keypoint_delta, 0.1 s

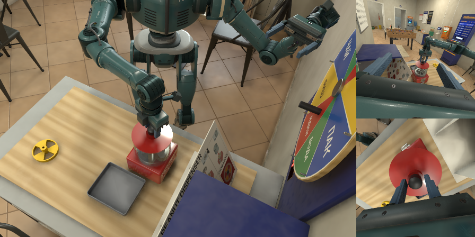R -39 771 486, 0 100 0, 65 0 -76, 42. L 356 525 653, -79 7 -61, -60 8 79, 110. Base. Camera 1037, 5 82 57, 100 -6 0

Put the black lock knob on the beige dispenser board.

R501500500528500514469500486 L500500500 B500500500
